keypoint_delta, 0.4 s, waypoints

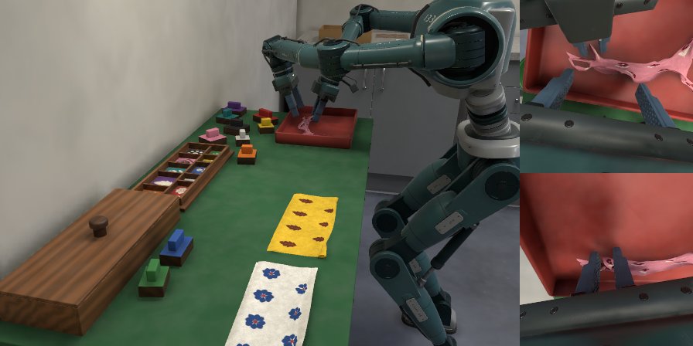R 182 469 1553, -33 94 -5, 14 0 -99, 19. L 123 436 1536, 37 93 -8, -24 1 -97, 88. Base. Camera 490, 0 40 92, 100 0 0

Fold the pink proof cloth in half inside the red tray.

R496500500504500494503500507 L500500500
